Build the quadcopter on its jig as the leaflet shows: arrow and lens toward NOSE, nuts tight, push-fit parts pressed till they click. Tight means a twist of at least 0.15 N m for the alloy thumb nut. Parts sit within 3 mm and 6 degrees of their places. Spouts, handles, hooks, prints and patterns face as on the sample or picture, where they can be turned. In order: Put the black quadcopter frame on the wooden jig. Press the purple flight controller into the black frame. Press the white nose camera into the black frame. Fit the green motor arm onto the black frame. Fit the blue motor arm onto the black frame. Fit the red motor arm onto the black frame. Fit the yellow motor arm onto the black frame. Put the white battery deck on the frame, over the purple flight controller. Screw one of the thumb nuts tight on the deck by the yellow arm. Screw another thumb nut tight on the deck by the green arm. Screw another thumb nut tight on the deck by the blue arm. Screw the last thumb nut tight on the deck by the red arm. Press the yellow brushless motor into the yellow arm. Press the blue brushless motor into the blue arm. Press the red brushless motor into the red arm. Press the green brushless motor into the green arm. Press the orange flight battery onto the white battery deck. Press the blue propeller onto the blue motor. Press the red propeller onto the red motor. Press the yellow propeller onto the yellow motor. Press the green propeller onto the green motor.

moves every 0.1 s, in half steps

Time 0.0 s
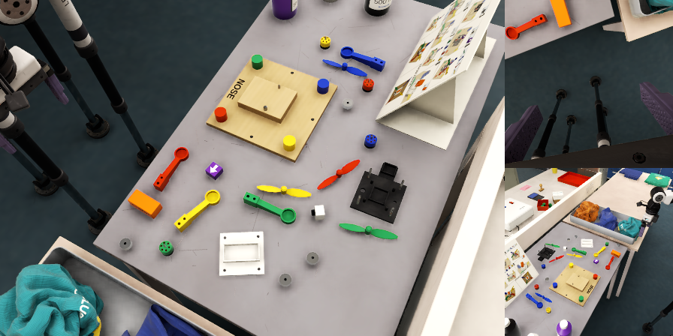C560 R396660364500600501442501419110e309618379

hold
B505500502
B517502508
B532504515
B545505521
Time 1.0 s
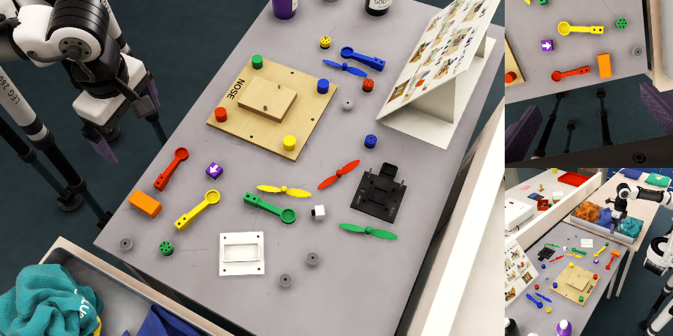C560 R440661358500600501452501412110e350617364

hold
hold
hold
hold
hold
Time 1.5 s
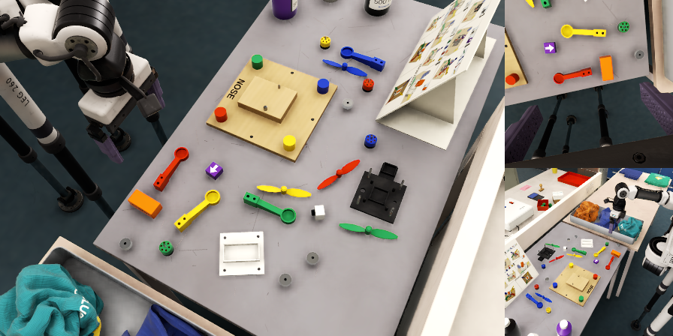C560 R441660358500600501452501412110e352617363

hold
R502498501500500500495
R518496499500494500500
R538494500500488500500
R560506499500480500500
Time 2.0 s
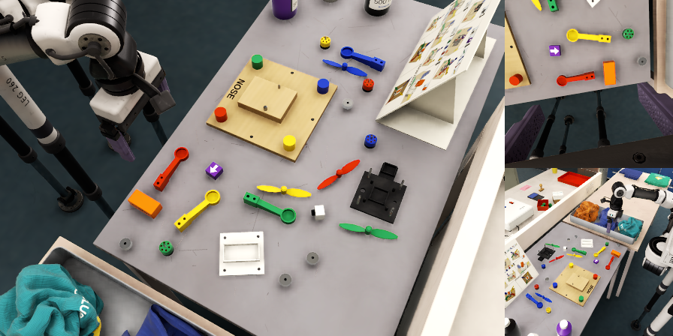C560 R446660358500600501457501410105e356617360

R580520498500474500500e576500460
R598532497500464500500e595506456
R611538498498454499500e607518455
R617544499499448497500e614528458
R618548497499446497500e613532466
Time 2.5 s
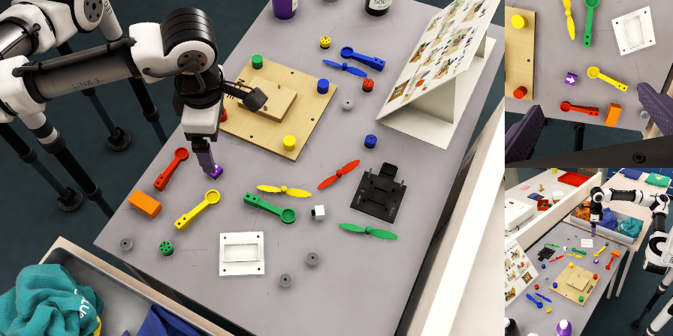C560 R474669358500600501496501400105e382620349

R618550497498444499500e616536474
R618550497498442499500e618538484
R618552497499440497500e613540493
R616552496499440497500e607540501
R616552496498442499500e612542510
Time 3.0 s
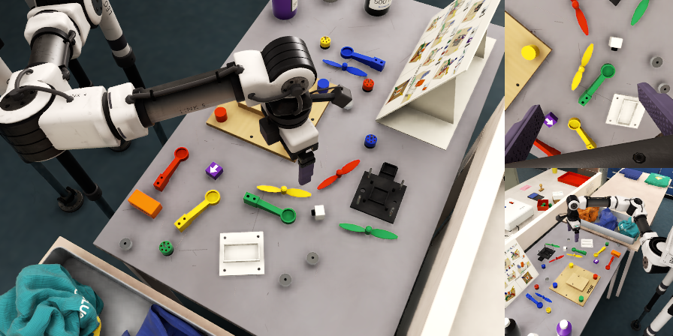C560 R506684357499600500548501413105e414630345

R616554496498444499500e611542518
R615558498499446497500e605538526
R614558497499448497500e605538535
R607556497498456499500e597538543
R598556497498462499500e590534548
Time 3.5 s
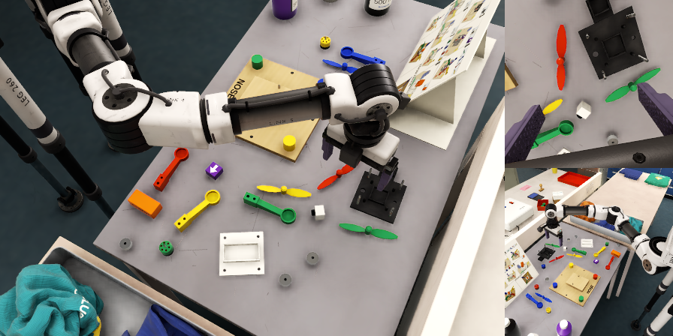C560 R536699357499600500582501443105e443641353

R583550497499470497500
R565544497499480497500
R545538499499488497500
R528532497499492497500
R512518497
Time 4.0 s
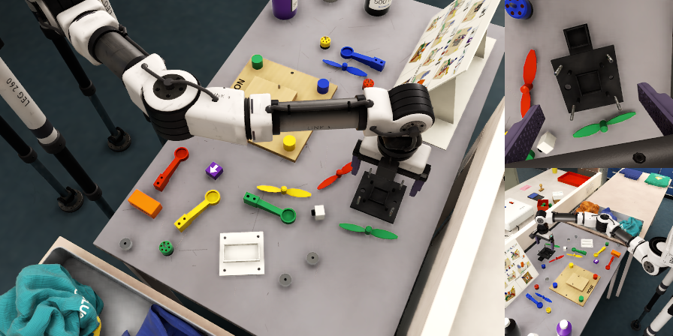C560 R549710356500600500590500457105e458648363

hold
hold
hold
R498514499499500502500
R498530499499498502500
R498538499
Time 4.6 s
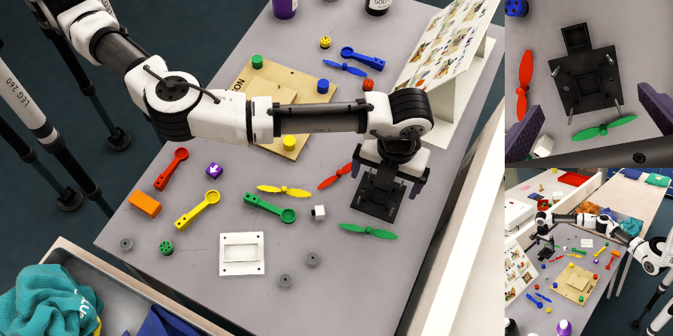C560 R549713356499600499590500457105e459650363

R499536497
R501534498
R500532500e502508501
R500530500
R500524500
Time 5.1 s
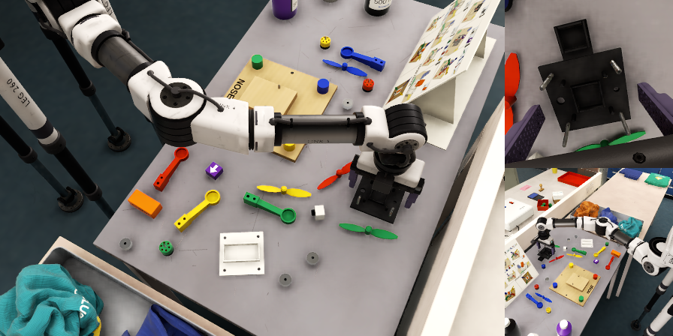C560 R549722356499600499590500457105e459654363

R500520500
R500514500
R500508500
hold
hold
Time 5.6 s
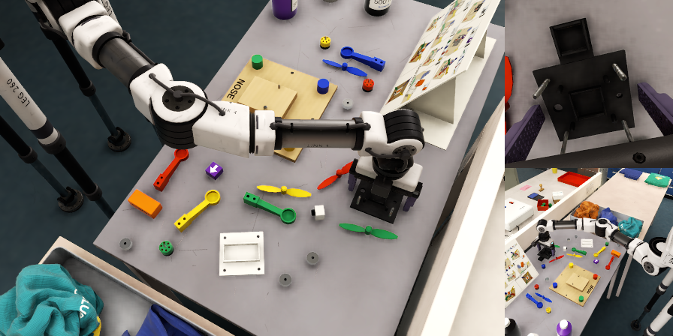C560 R549725356499600499590500457105e459656364

R500500500502500501460
R500500500502500501460
R500500500500500500460
hold
R500498500500500500460
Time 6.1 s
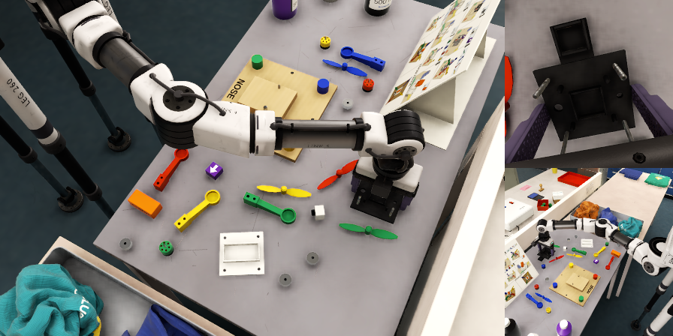C560 R549725356499600500590501457091e459656364

R500500500500500500490
R500500500500500500490
R500500500500500500490
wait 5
R499480502
R496460505500496500500
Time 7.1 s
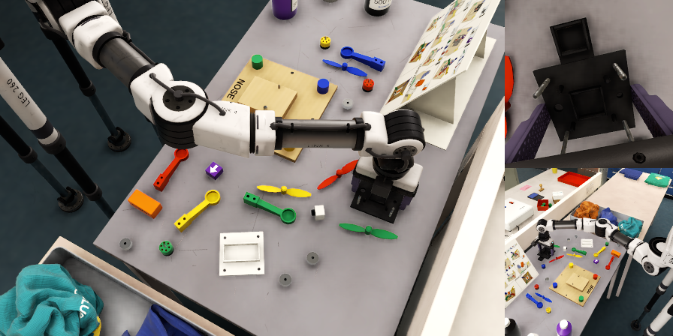C560 R548724356499600500590501457090e459655364

R482446520500488500500
R465442541500478500500
R445444563500464500500e450460461
R431450578499450502500e441462462
R421464589499436502500e445476466
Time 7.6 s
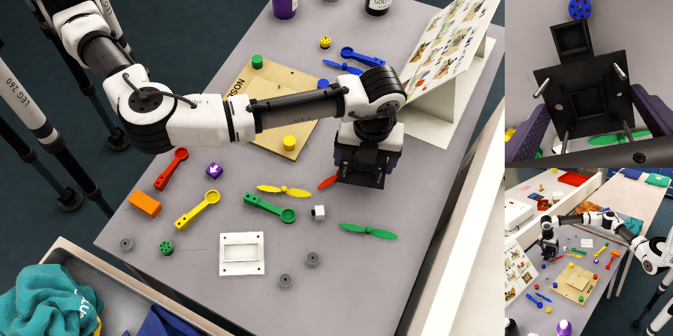C560 R538709369500600499599500483090e448647356

R417476594501428503500e449482472
R416480596501422503500e455484477
R415482597501420503500e463494481
R415486597501420503500e473492487
R416490596501422503500e478498490
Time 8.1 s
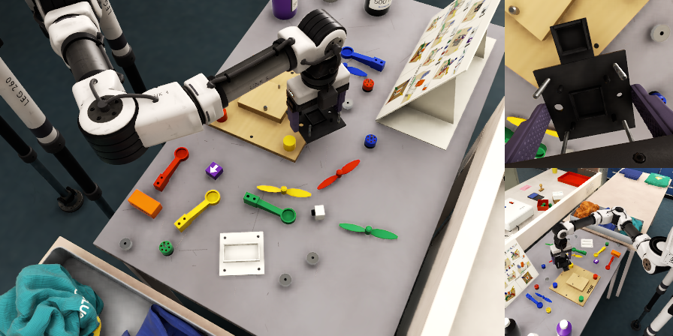C560 R516703394500600499586500551090e437643350

R420494591501430503500e487500494
R428498584501442503500e496498498
R439506571502456501500e500504500
R452514557502468501500e505506503
R471522535500482500500e504514500
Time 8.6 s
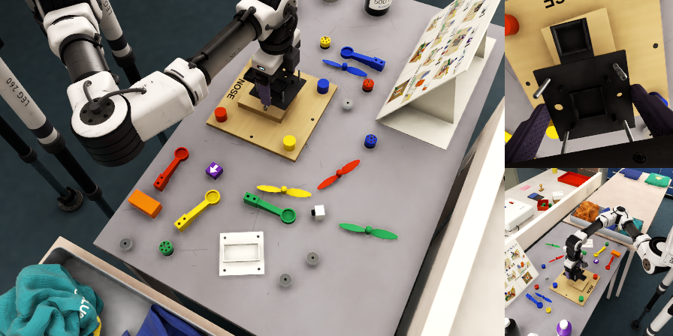C560 R498703415500600500551500586090e435643349

R486526516500492500500e505512503
R496516505e502508501
R499504502
hold
hold
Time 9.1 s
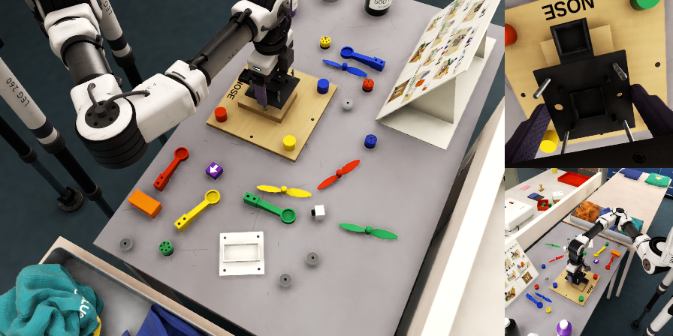C560 R496707417500600500548500588090e436645349

R500516500
R498530499501498503500
R498528499
R498520499
R498510499
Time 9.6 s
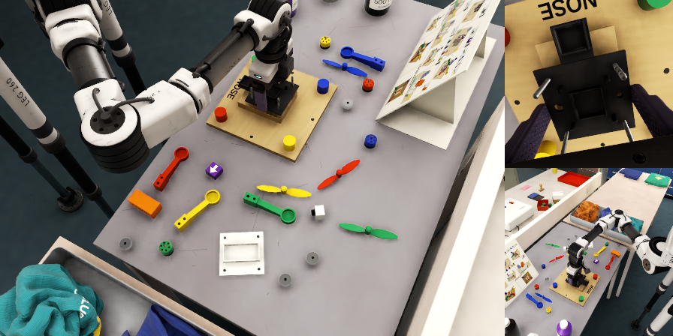C560 R495713417499600500547500588090e436648349

hold
hold
R500502500
R500506500
R500512500
R500518500
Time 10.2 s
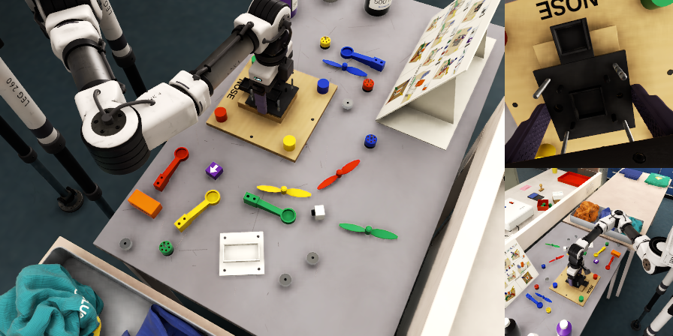C560 R495714417499600500548500588090e436649349

R500518500
R500512500501500498500
hold
R501504498
hold
hold
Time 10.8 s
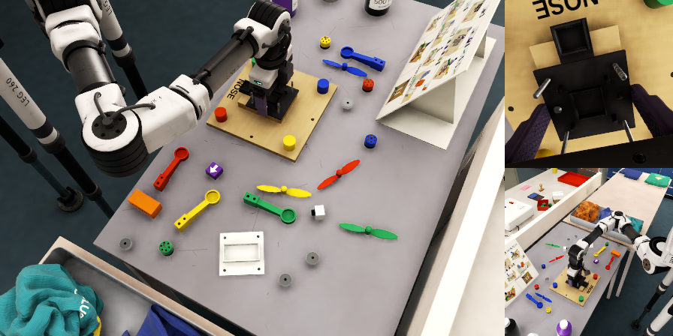C560 R495716417500600501548499588090e436651349

R500502500
R500500500498500499510
hold
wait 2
R500496500
R500480500
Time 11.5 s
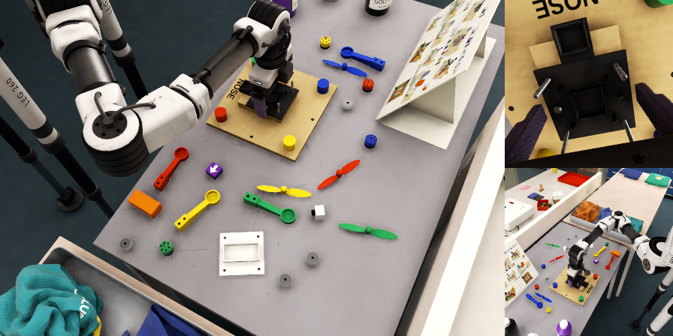C560 R495716417500600501547500588100e436651349

R497462497500498500460e497474501
R481456478500500500460e468472488
R464458455500504500460e439476479
R445468428499508502460e406482470
R433480412499510502460e384492470
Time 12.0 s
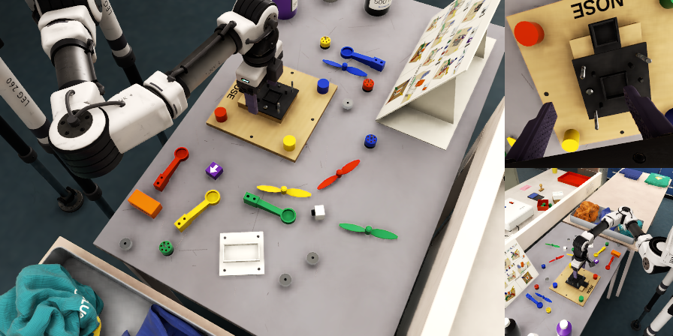C560 R488706408500600500550500587069e423645345

R426496402500512500472e364504475
R426508402500514500500e364508485
R430516408499514502500e374506497
R437520418499512502500e392512505
R446522431499508502500e408512508
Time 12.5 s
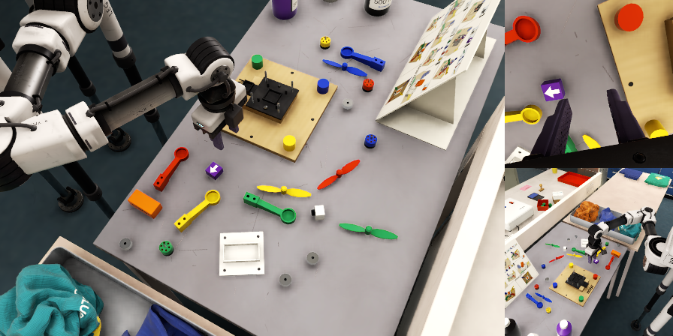C560 R470708383500600500560500580041e389647342

R457524445500506500500
R473528463
R486526478
R493518490
hold
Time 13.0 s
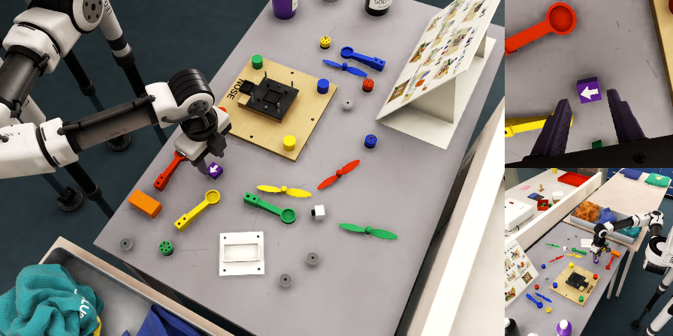C560 R463714374500600501562499579041e377651344

hold
hold
R500512500
R503526499
R503532499500502500500
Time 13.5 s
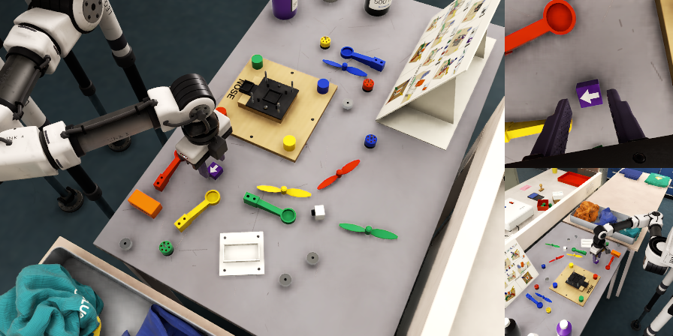C560 R463718374500600500562500579041e377652344

R500528500
R500522500
R500518500
hold
R500502500
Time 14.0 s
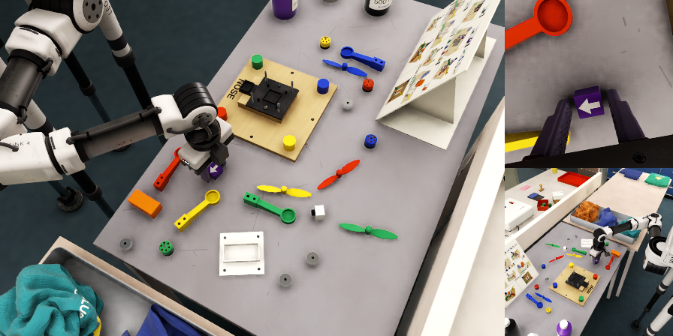C560 R463722374500600501562499578041e378655344

R500500500500500500460
hold
hold
hold
hold
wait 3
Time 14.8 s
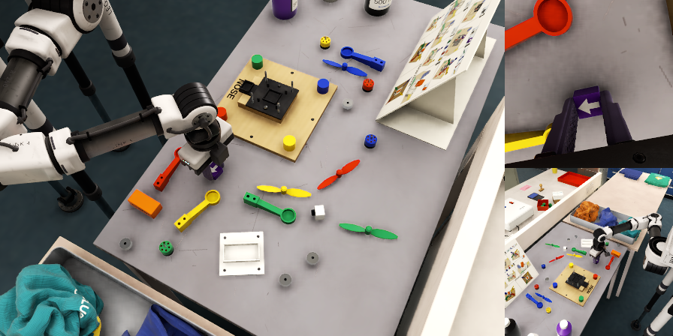C560 R463722374500600501562499578026e378655344

R500482500500498500500
R503462503500500500500e505474498
R515450520500512500500
R532446541500528500500
R545446560500548500500
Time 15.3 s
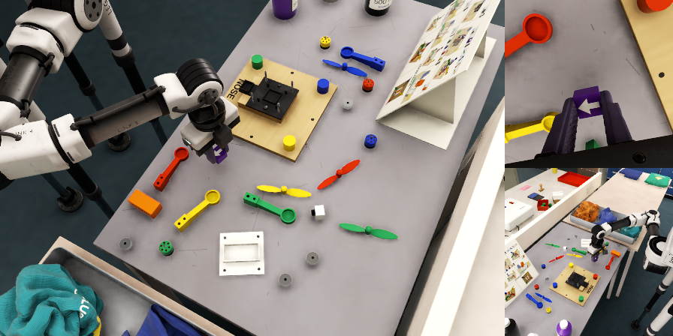C560 R467711380500600500573500569026e383650343

R554448574500566500500e596466492
R563452584500582500500e612460497
R567454588500594500500e621460505
R567458588501596498500e619460515
R563468587501592498500e611464523
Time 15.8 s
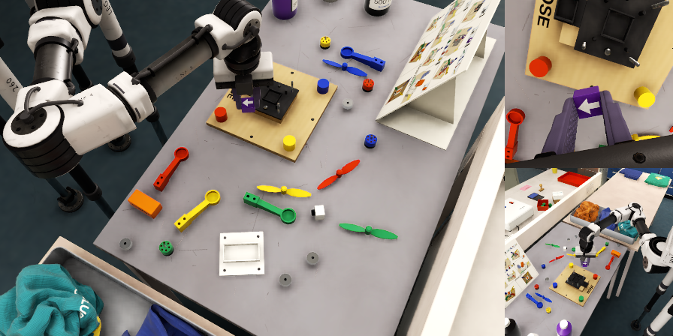C560 R484699402500600499600500496026e413640343

R558496580503580499500e600480526
R552524568501564498500e589494528
R539546549501544498500e565512521
R525552531501526498500e545520517
R512546517501512498500
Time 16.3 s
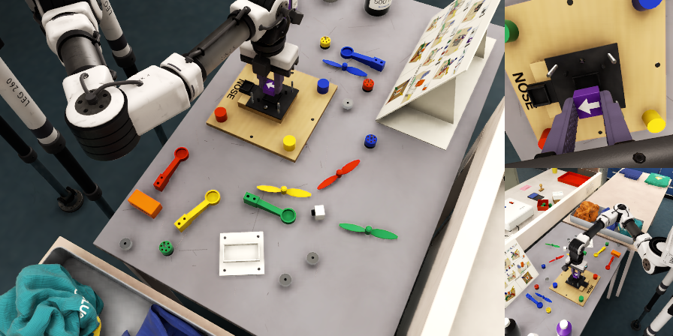C560 R495707416499600500588500453026e435639349

R504536506500504500500
R501520503
R500506500
hold
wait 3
R500502500
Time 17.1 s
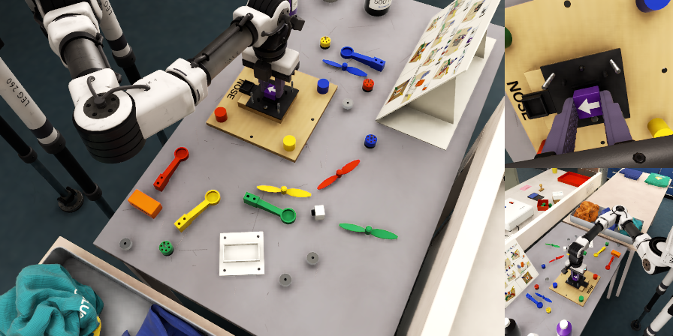C560 R495711417499600500588501452026e436641350

R500506500502502501500
R500512500
R500516500
R500512500
hold
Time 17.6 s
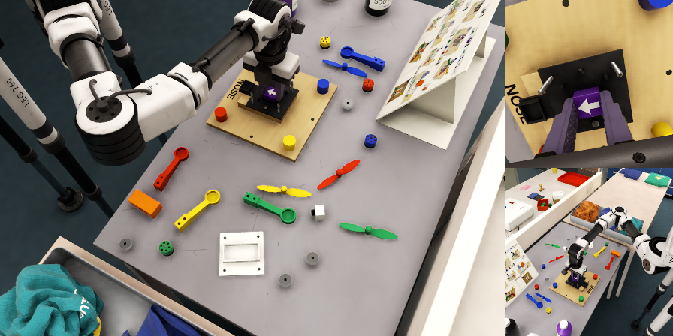C560 R495713417499600501587501452026e436643349

hold
R501512498
R501522498
R501530498
R501536498
R501538498
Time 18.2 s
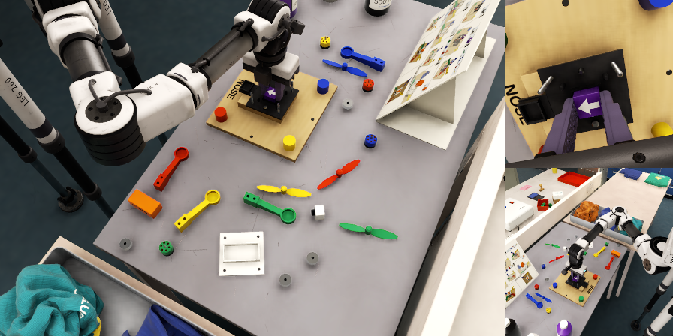C560 R495714417499600501588501452026e436644349

hold
hold
R501540498
R501542498
hold
R501542498500500500500
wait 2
R501522498e500502500
R500504500500500500510e496492498
R500500500
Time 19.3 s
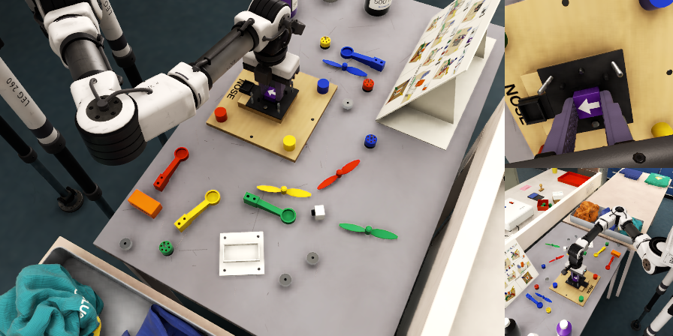C560 R495714417499600500587501452026e436643349

hold
hold
hold
hold
R500498500
R500482500500498500500
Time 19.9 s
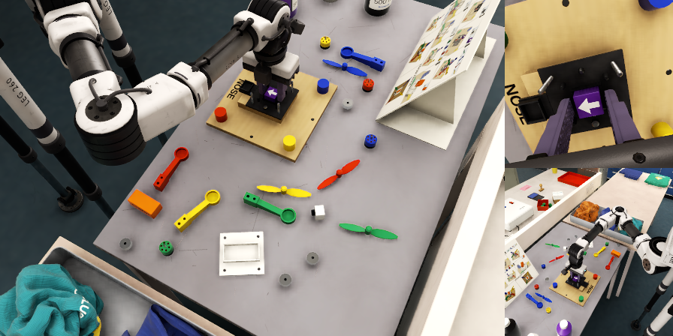C560 R495713417499600501588501452036e436643349

R502462496
R505444485500502500500
R511438466500510500500e478466496
R521450435500522500500
R529470408500532500500
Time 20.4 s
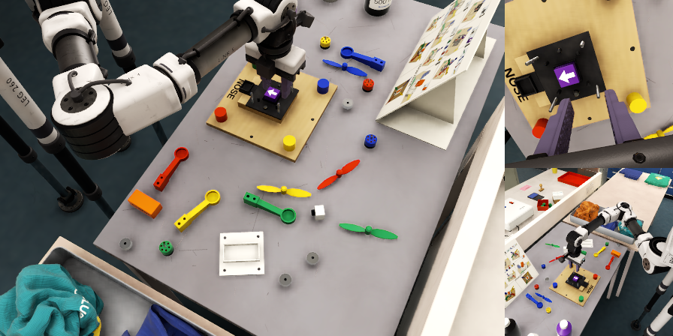C560 R499700406499600501582501443036e431636348

R534490392500542500500
R534504388500548500500e467500489
R535514386500552500500e477504492
R535520386498554499500e487510494
R534526388498554499500e491510496
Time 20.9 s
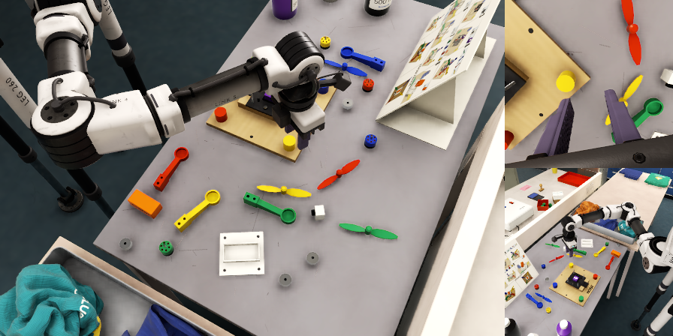C560 R508702376499600501547501412036e424638345

R535528391498550499500
R534528399498544499500
R529530410500538500500
R524530425500528500500
R519532440498520499500
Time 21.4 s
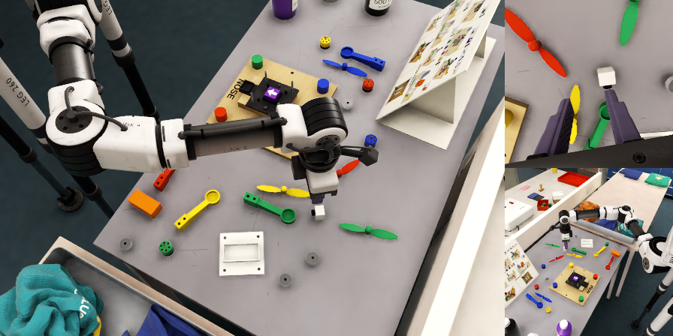C560 R515710352498600501514501401036e426643345

R514530460498512499500e510512502
R509526476498506499500e510506502
R505516489
hold
hold
hold
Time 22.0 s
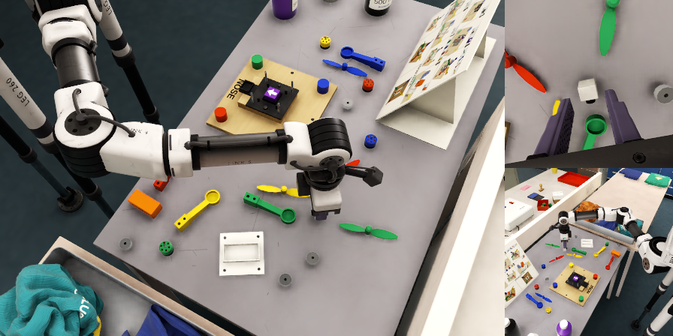C560 R517715347499600500509500400036e428645346

hold
R502512501500502500500
R502524501
R502530501
R500526500
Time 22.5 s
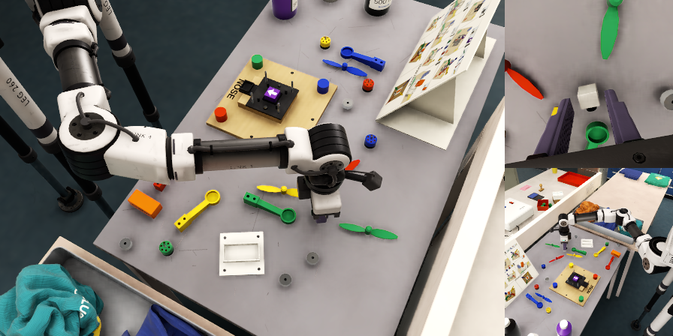C560 R517720347499600500509500400036e428648346

R500522500
R500516500
R500508500
hold
R500500500500500500464
hold
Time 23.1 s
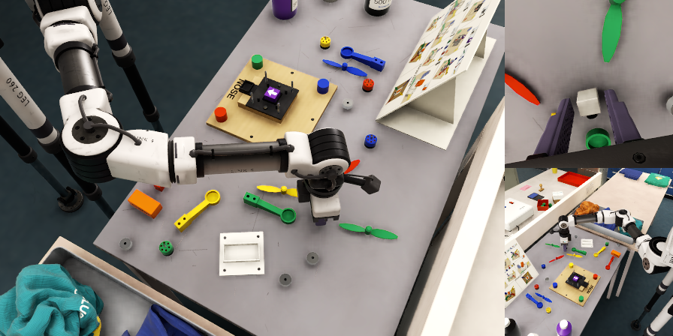C560 R517722347499600500509500400036e428650346

hold
hold
hold
hold
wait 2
R500482500
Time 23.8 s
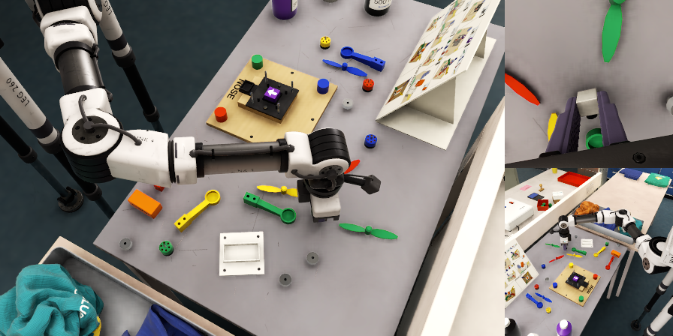C560 R517722347499600500509500400020e428650346

R497464505
R486456526500506500500e484468497
R476456553500514500500
R465456576500524500500
R455460594502534501500e471468496
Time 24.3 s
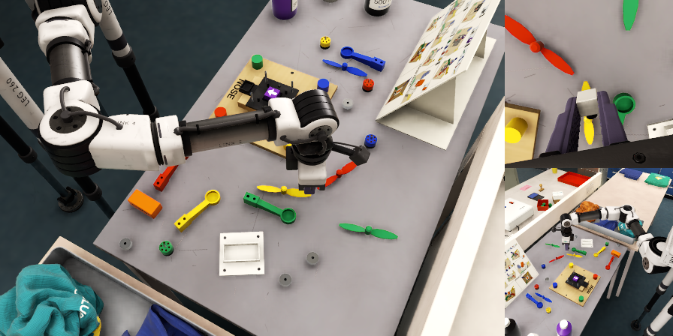C560 R511710360500600500495500400020e424643345

R450464603502542501500e472462498
R450466609502544501500
R449468611502544501500
R447470610502540501500e494470504
R447474610502530501500e503466508
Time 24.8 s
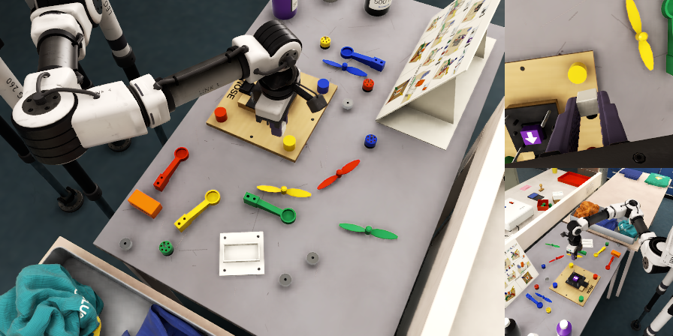C560 R497701389500600500458500409020e419633345

R449476611502518501500e509470509
R448480613502508501500e519476511
R449486611e529480513
R453506602e539486516
R461526585
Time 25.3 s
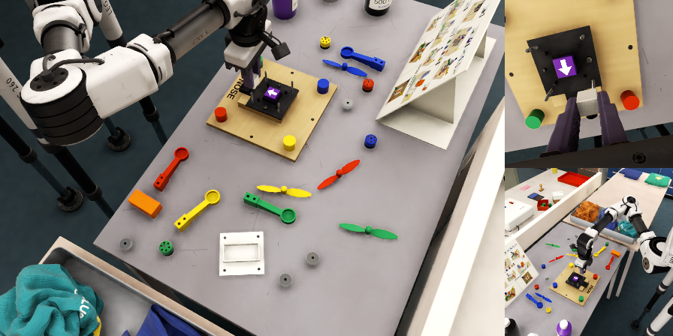C560 R484699417500600500453500412020e425627349

R471542562
R483550543
R492546523
R496534509500502500500
R498518504
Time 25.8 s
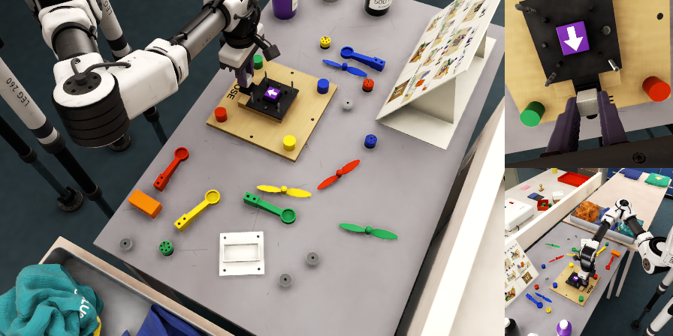C560 R480709425499600500452500412020e433631350

R500506500
hold
hold
R500502500
R500506500
R500512500
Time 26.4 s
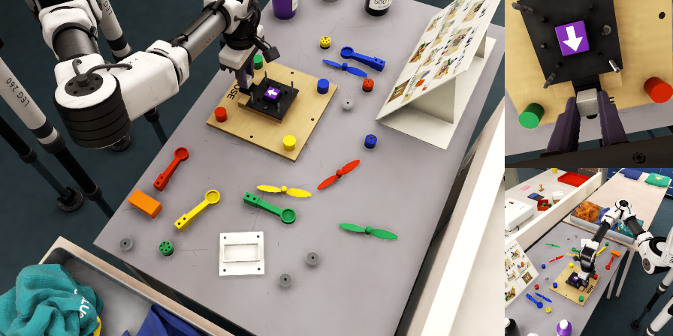C560 R480710425499600500452500412020e433632350

R500514500
R500510500
R500506500
hold
hold
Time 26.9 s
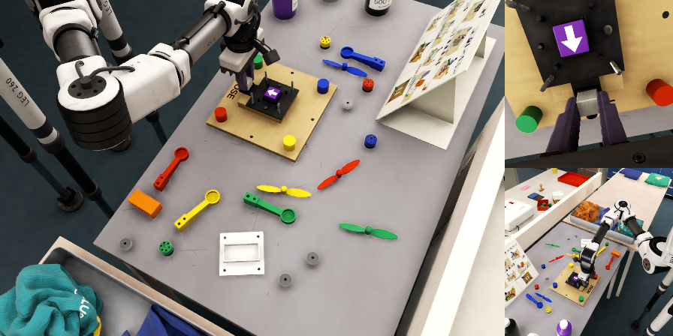C560 R480712425499600500452500412020e434633350

R501514498e502498501
R501522498e503504499
R501528498
R501534498
R501536498
